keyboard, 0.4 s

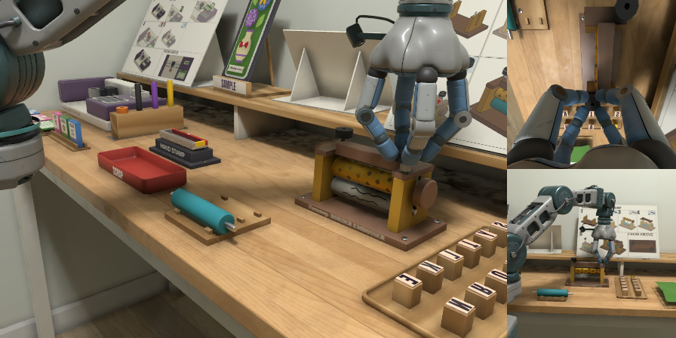R 194 157 549, 0 100 0, 99 0 -10, 22, tips 0 -20 156, 22 0 157, 0 21 156, -19 0 156. Base. Camera 280, 0 32 95, 100 -1 0

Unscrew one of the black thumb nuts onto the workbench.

> w1 q48 x15
